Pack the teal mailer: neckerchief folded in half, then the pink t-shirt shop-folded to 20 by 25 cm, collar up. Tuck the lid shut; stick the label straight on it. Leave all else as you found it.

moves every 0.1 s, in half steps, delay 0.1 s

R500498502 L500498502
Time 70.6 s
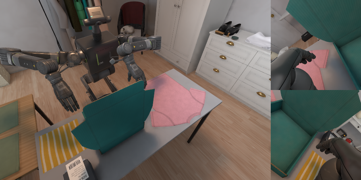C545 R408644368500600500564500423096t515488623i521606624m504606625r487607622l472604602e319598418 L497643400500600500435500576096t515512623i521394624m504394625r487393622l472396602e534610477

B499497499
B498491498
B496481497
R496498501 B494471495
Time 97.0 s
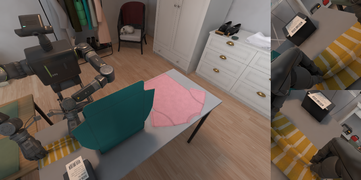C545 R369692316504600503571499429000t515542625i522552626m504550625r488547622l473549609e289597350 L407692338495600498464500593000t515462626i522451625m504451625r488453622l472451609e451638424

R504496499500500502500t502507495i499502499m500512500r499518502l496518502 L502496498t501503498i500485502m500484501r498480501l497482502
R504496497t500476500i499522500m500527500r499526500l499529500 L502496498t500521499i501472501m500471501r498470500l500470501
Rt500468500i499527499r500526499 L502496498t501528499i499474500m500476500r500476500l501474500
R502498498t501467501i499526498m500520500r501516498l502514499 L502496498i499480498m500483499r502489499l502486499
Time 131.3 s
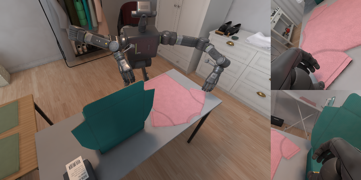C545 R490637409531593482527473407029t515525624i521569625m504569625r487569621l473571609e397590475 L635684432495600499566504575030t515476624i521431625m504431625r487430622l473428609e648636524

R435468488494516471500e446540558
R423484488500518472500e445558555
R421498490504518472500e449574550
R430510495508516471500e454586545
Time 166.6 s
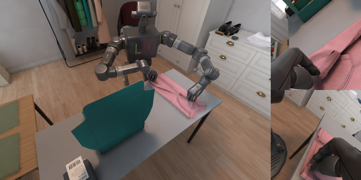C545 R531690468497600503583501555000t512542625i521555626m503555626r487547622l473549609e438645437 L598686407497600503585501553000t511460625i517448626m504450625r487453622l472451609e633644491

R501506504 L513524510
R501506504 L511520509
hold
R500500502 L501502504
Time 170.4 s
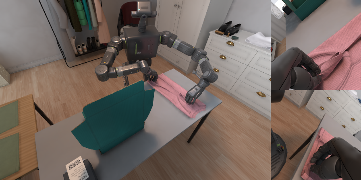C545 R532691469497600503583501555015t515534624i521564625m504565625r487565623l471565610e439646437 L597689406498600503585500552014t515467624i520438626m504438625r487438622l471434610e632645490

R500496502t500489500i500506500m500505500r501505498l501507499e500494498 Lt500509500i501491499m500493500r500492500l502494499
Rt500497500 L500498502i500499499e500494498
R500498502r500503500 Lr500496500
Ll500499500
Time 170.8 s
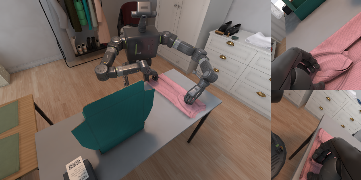C545 R532691469498600503584500554031t515524624i521570625m504570625r488570621l472572609e438645436 L597689406498600503585500552031t515476624i521430625m504431625r487431622l473428609e632645490

hold
R498498502
hold
R503498506 L503498506
R511498511 L509498509
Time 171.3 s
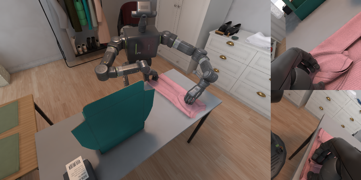C545 R532691469498600503584500554030t515524624i521570625m504570625r488570622l472572609e439645436 L597690406498600503585500552031t515476624i521431625m504431625r488430622l473428609e632645491

R516498514 L516500514
R518498514 L518498514
R518498514500498500500 L520498517
R518498514 L520496517
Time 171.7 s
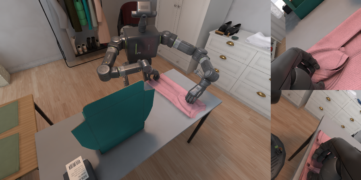C545 R536691472498600503584500555030t515524624i521570625m504570625r488570622l472572609e443645435 L601690409498600503585500552031t515476624i521431625m504431625r488430622l473428609e634645493

R520498517500500500500 L522498517
R522496517500502500500 L524496517500498500500
R524494519500504500500 L528496520500494500500
R524494517 L527494522500492500500
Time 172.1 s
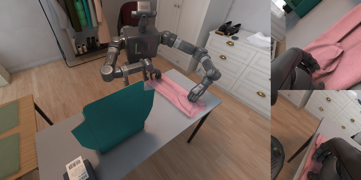C545 R541691475498600503584500554030t515524624i521570625m504570625r488570622l472572609e449646435 L606690412498600503585500553031t515476624i521431625m504431625r488430622l473428609e637645497

R522492517500504500500 L527492522500492500500
R518490514498506500500 L524488519500490500500
R515484510498512498500 L524484519500486500500
R513480508500518498500 L520480519500482500500
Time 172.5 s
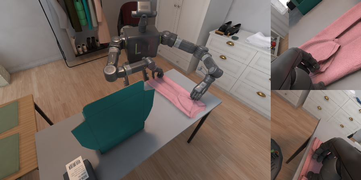C545 R545689477498600503587501550030t515524624i521570625m504570625r488570622l472572609e454645434 L612688416497600503580500559031t515476624i521431625m504431625r488430622l473428609e640644503

R511472505500520500500 L520476517500478500500
R509468505500522500500 L518470516500478500500
R508464503500520500500 L516464516500480500500
R506462503500520500500 L514462514500482500500
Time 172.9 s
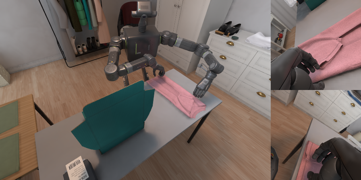C545 R548684478498600503593500537030t515524624i521570625m504570625r488570622l472572609e456642433 L616683419497600502571501570031t515476624i521431625m504431625r488430622l473428609e643642509

R506458501500518500500 L513460512500482500500e512478520
R506460501500516500500e509470495 L511462511500484500500
R504462499500514500500 L509462511500486500500
R502466498500512500500 L507468509500488498500
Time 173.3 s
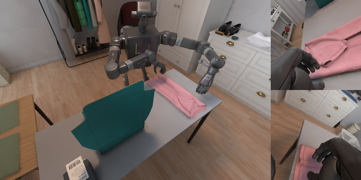C545 R549676478499600503596500526030t515524624i521570625m504570625r488570622l472572609e458636432 L618676421497600502563501578031t515476624i521431625m504431625r488430622l473428609e645638513

R500478500 L501480504
L500492502
hold
hold
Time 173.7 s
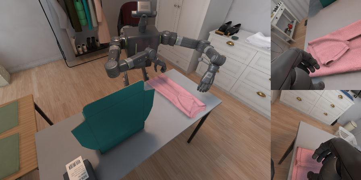C545 R549673478499600504597500523030t515524624i521570625m504570625r488570622l472572609e458635432 L619674422497600502560500580031t515476624i521431625m504431625r488430622l473428609e645637514

L498496502
B500500505
B501499518
B502499535
B502499551
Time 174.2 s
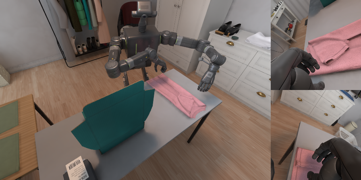C545 R551673479499600504596500526030t515524624i521570625m504570625r488570622l472572609e463635429 L622674425497600502558500582030t515476624i521431625m504431625r488430622l473428609e646637520

B503499562
B503498568
B503498569
B503498565
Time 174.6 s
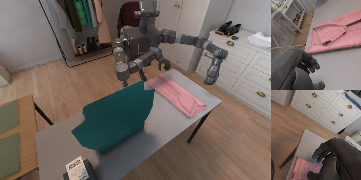C545 R561674486498600503590501543030t515524624i521570625m504570625r488570622l472572609e485635421 L641674445497600501542500591030t515476624i521431625m504431625r488430622l473428609e647637545

B503498554
B502499540
B501500523
hold
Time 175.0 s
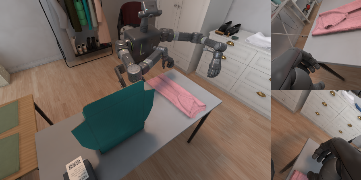C545 R568674492497600503583500556030t515524624i521570625m504570625r488570622l472572609e499635418 L653674464497600501529500596030t515476624i521431625m504431625r488430622l473428609e645637560

hold
R496498499
hold
hold
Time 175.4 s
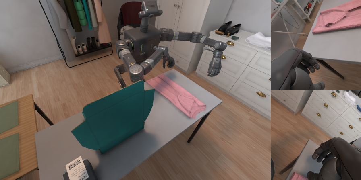C545 R568674493497600503583500556030t515524624i521570625m504570625r488570622l472572609e499635418 L653674465497600501528500596030t515476624i521431625m504431625r488430622l473428609e645637560

hold
R494494483500506500500 L491496491500498500500
R491490463500512500500 L483494478500496500500
R489488444500516500500 L474492466500494500500
R488488438500518500500 L473490462500492500500
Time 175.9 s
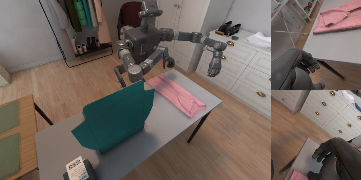C545 R567673488497600503586501552030t515524624i521570625m504570625r488570622l472572609e493634416 L651673462496600501527500596030t515476624i521431625m504431625r488430622l473428609e646637557

R489486430500520500500 L471490460500492500500
R489484424498522498500 L469492458500490500500
R490486418498524498500 L466492453500490498500
R491486412500528500500 L466492449500488498500
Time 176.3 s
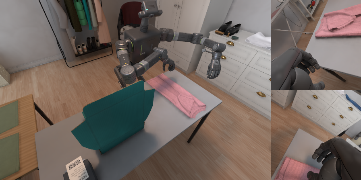C545 R566670473499600503592500539030t515524624i521570625m504570625r488570622l472572609e482633414 L646672454496600501520500598030t515476624i521431625m504431625r488430622l473428609e645637551

R494488406500530500500 L465492445498488500500
R496488403500530500500 L465494443498488500500
R499490397498532500500e456490498 L463496443500488500500e493494447
R503492398500534500500e464488499 L465496441500486500500e489490444
